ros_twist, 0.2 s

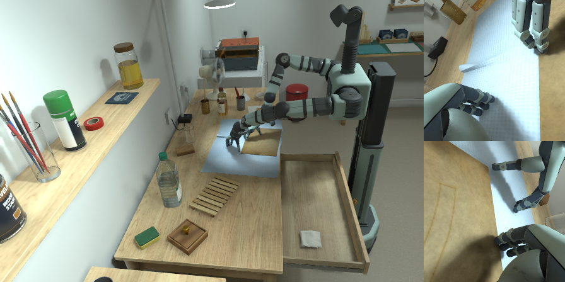R 539 -75 797, 4 -21 -98, 87 49 -7, 81, tips 12 -11 103, 18 90 104, 3 90 105, -11 90 102. L 642 47 796, -5 6 -100, -63 77 7, 81, tips 12 11 103, 18 -90 104, 3 -90 105, -11 -90 102. Base. Camera 403 1570 1858, 20 -81 -54, -98 -17 -10

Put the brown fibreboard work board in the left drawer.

right_twist: {linear: {x: -0.049, y: 0.005, z: 0.000}, angular: {x: 0.00, y: 0.00, z: 0.00}}
right_gripper: {position: 0.080}
right_thumb: {thumb_x: 0.000, thumb_y: 0.000, thumb_z: 0.000}
right_index: {index_x: 0.000, index_y: 0.000, index_z: 0.000}
right_middle: {middle_x: 0.000, middle_y: 0.000, middle_z: 0.000}
right_ring: {ring_x: 0.000, ring_y: 0.000, ring_z: 0.000}
left_twist: {linear: {x: 0.000, y: 0.000, z: 0.000}, angular: {x: 0.00, y: 0.00, z: 0.00}}
left_gripper: {position: 0.081}
left_thumb: {thumb_x: 0.000, thumb_y: 0.000, thumb_z: 0.000}
left_index: {index_x: 0.000, index_y: 0.000, index_z: 0.000}
left_middle: {middle_x: 0.000, middle_y: 0.000, middle_z: 0.000}
left_ring: {ring_x: 0.000, ring_y: 0.000, ring_z: 0.000}
cmd_vel: {linear: {x: 0.000, y: 0.000}, angular: {z: 0.00}}
